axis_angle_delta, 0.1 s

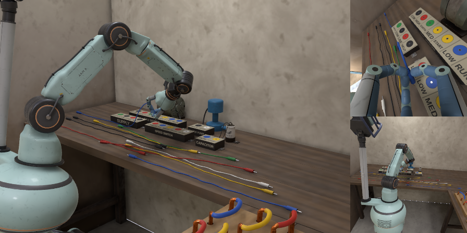R 508 11 96, 4 77 -64, 44 -59 -68, 6, tips 0 -11 131, 9 8 132, -10 -2 130. Base. Camera -747 -1244 560, 72 64 -26, 66 -75 -1

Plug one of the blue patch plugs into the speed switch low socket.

position: 2.7 0.0 -1.3; rotation: 0.85 -0.51 -0.16 3.1; gripper: 0.0; thumb: 0.0 0.6 -0.4; index: -1.2 -1.0 -0.9; middle: 1.3 0.1 -0.8
base: 0.0 0.0 0.0
